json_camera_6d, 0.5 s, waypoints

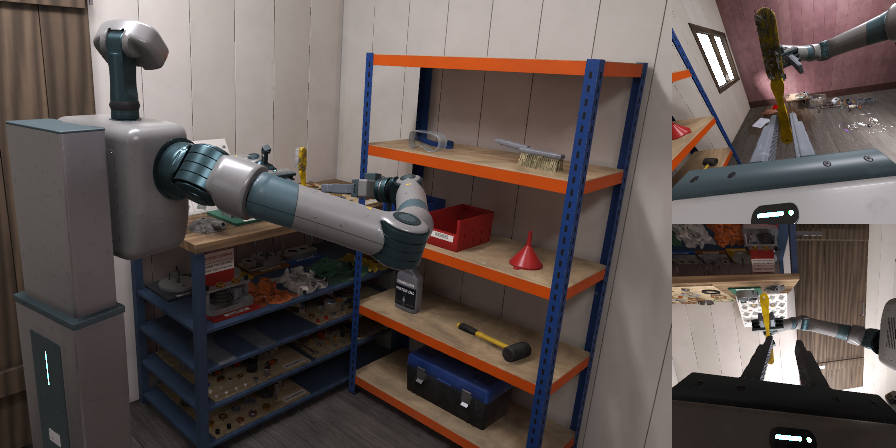R -13 -99 1612, -79 -6 62, -62 -3 -79, 42. L -100 -86 1752, 67 42 -61, -72 16 -68, 22. Base. Camera 1470, 4 -96 -28
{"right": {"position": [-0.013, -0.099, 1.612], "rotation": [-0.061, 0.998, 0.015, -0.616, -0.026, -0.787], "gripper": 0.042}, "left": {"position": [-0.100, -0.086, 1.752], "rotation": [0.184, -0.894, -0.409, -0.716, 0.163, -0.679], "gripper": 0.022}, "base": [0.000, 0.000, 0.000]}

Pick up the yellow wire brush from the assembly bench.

{"right": {"position": [-0.077, -0.188, 1.704], "rotation": [-0.044, 0.960, 0.276, -0.717, 0.163, -0.678], "gripper": 0.042}, "left": {"position": [-0.100, -0.086, 1.752], "rotation": [0.184, -0.894, -0.409, -0.716, 0.164, -0.679], "gripper": 0.000}, "base": [0.000, 0.000, 0.000]}
